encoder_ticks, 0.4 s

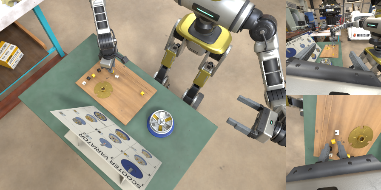R joints 74 60 -84 108 -99 85 -63, 415 -271 53, 0 1 -100, 94 34 0, 26. L joints 29 44 13 90 -49 101 -70, 402 283 307, 1 -100 -7, -96 1 -30, 110. Torso joints 411. Base. Camera 794 141 1002, -34 -20 -92, -56 83 3
2886,2736,1098,3277,917,3013,1336,26,2380,2547,2192,3073,1492,3199,1255,110,411,0,0,2048

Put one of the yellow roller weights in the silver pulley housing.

2885,2741,1096,3282,911,3012,1337,26,2380,2547,2192,3073,1492,3199,1255,110,411,0,0,2048
